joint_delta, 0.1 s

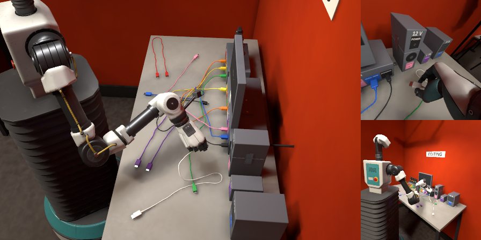R joints 0 32 111 -6 -93 97, 416 -465 93, 32 2 -95, 6 -100 0, 5, tips 15 33 124, 15 61 125, 7 45 63, -10 42 56, -22 42 51. Torso joints 366. Base. Camera -24 -1124 1089, 32 60 -73, 88 -47 0

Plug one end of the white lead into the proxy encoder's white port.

R518424453380515607495t502515495i502484495m500500500r500500500l500500501 B500500500
